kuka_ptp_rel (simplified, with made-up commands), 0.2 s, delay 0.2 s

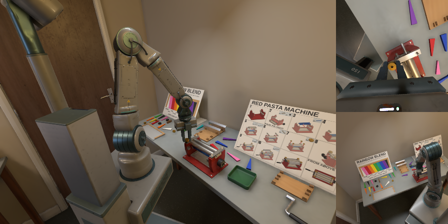R joints -10 12 -47 142 18 32 90, 307 -164 904, 0 2 -100, 61 -79 -1, 22. Torso joints 491. Base. Camera -368 -414 1371, 82 42 -38, 40 -91 -13

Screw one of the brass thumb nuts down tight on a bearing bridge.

PTP_REL {A1 -2.51, A2 0.69, A3 -2.86, A4 0.19, A5 2.17, A6 -0.05, A7 11.05}
GRIP(0.0)
SET_base({forward 0.1, left 0.0, turn_left -0.06})
